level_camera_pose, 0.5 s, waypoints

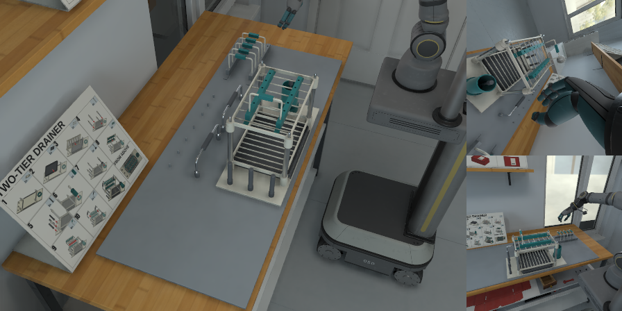R 156 825 1306, -37 92 13, -36 -1 -93, 22, tips 12 22 104, 20 56 105, 5 56 105. Base. Camera 1141, 0 74 67, 100 0 0
R539706576463592513464499407022t500500500i500500500m500500500 B500500500

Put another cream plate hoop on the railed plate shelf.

R532725626463592514464500407022
